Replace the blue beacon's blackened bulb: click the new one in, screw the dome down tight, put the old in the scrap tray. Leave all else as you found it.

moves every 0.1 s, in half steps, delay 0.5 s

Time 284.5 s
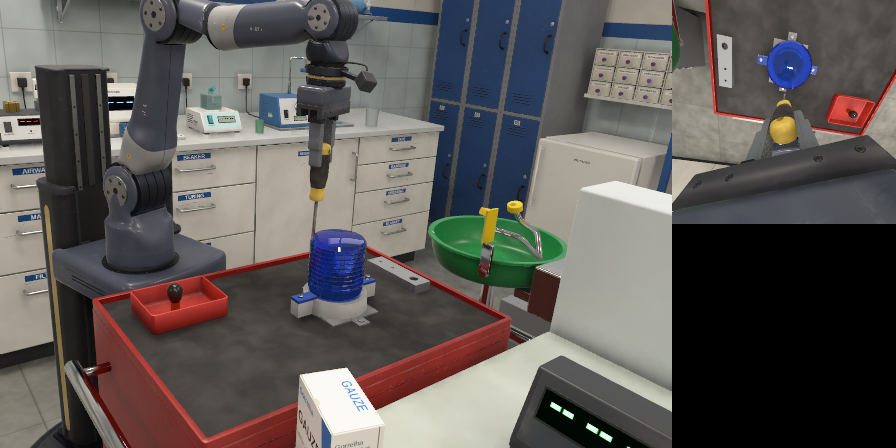C519 R495551494500600500470500405031e421497534

R517500519502392499500
R520498510501394497500
R527498497501394497500
R536498483501394497500
R543498472499394498500
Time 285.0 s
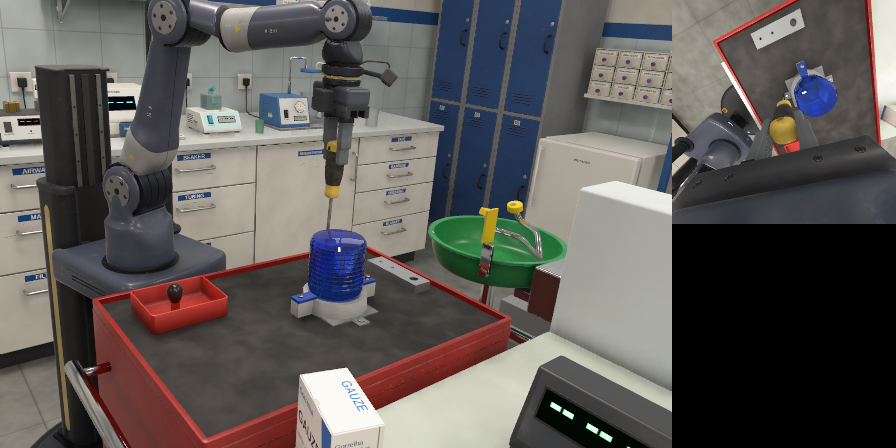C519 R502551501500600500565500424031e424498535

R543498466500398500500
R539498465502404499500
R530502472501422497500
R521504482501444497500
R511512490499468498500
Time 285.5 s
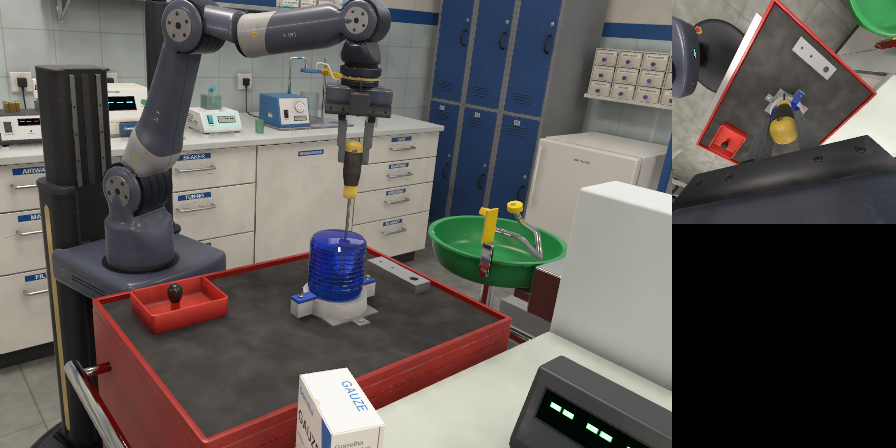C519 R509551501500600501600500505031e431501533

R502518495500488500500
R497512499
hold
R498498501499500498500
hold
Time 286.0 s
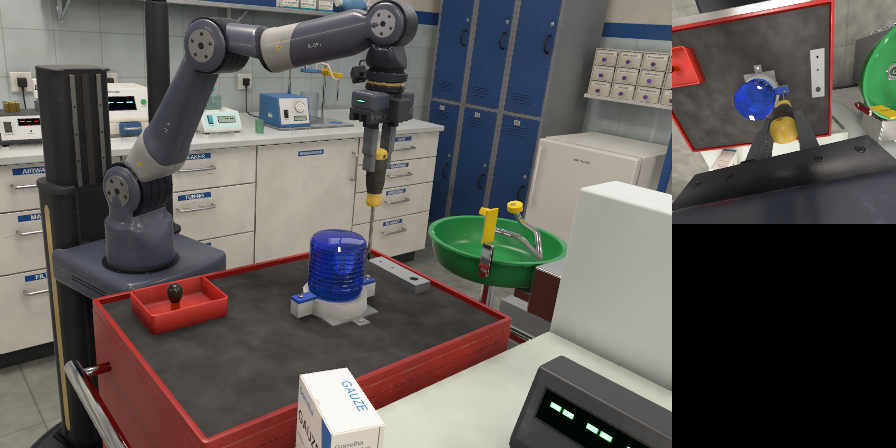C519 R519552493500600501565499576031e443508527

R496496501
hold
hold
hold
R495516504
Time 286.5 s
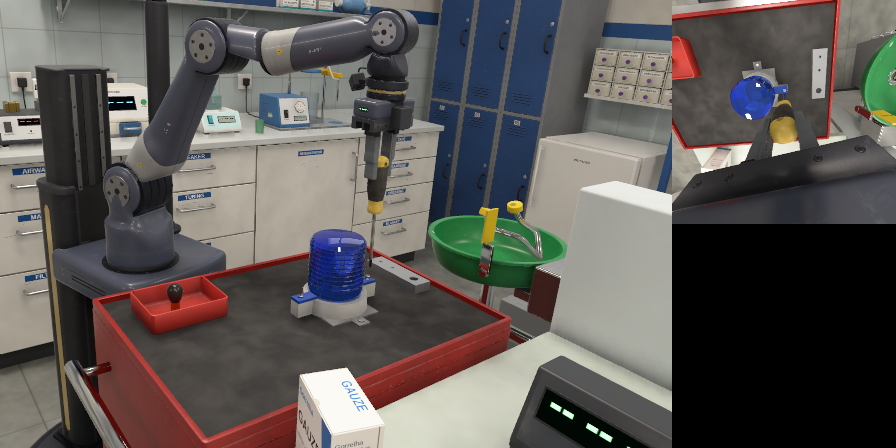C519 R519555493500600501562499578031e443509526

R493532505
R493530505
R496518501
R498510501
hold
hold
